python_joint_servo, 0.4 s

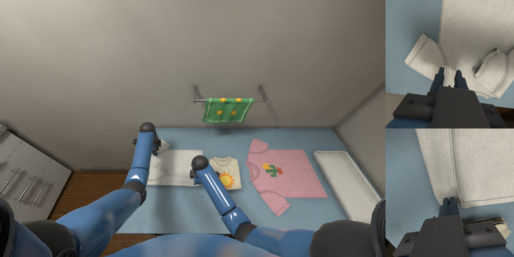R joints -30 2 93 0 -95 -60, 401 -31 17, 1 0 -100, 100 0 1, 4. L joints 1 23 71 0 -93 -92, 572 228 47, 0 0 -100, -100 1 0, 28. Torso joints 746. Base. Head 0 52. Camera 105 0 866, 62 0 -78, 0 -100 0
right.servo_j([-0.521, 0.035, 1.625, -0.001, -1.654, -1.045])
right.gripper.move(0.004)
left.servo_j([0.026, 0.394, 1.233, 0.000, -1.627, -1.610])
left.gripper.move(0.028)
torso.move(0.746)
base.move(0.000, 0.000, 0.000)
head.move(0.001, 0.901)

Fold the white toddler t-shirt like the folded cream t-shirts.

right.servo_j([-0.521, 0.040, 1.644, -0.003, -1.689, -1.046])
right.gripper.move(0.026)
left.servo_j([0.026, 0.400, 1.250, 0.000, -1.650, -1.610])
left.gripper.move(0.025)
head.move(0.001, 0.904)
